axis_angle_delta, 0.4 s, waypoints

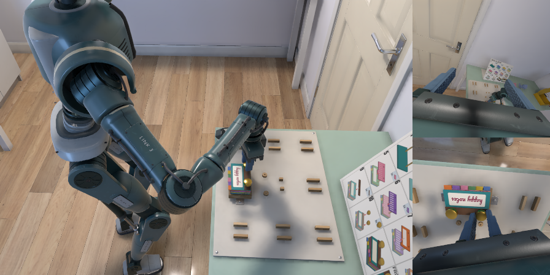R 419 -301 65, 0 1 -100, 5 100 1, 23. L 436 99 562, 72 -60 -36, -54 -80 27, 110. Base. Camera 104 -923 915, 19 66 -73, 95 -30 -1

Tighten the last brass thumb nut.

right position: 0.0 -0.1 -0.1; rotation: 0.01 0.01 -1.00 47.4; gripper: 1.7
left position: 0.0 0.0 0.0
base: 0.0 0.0 0.0
